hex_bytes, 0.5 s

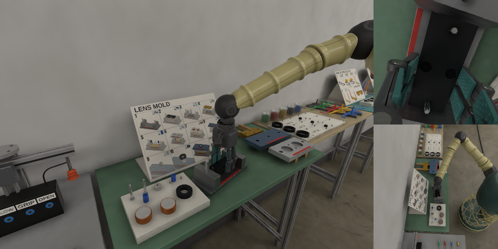R 136 423 614, 0 100 0, -69 0 73, 56. Camera 475, -1 38 92, 100 2 0

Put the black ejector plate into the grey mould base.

7F97FB89A8008008009C5
